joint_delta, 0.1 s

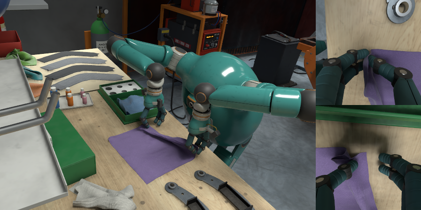R joints 127 48 -78 115 -74 86 94, 395 -13 22, -1 1 -100, -100 0 1, 35, tips 0 -27 145, 12 26 146, -12 26 147. L joints 147 88 -106 133 -68 79 68, 377 221 35, 0 1 -100, 100 0 0, 0, tips 0 4 143, 12 -7 145, -12 -6 146. Torso joints 374. Base. Camera 978 697 654, -56 -66 -51, -79 61 7

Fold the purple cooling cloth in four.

R498499499501497498501499t500500500i500500500m500499500 L500500500500500500500501t500493497i500507497m500507497
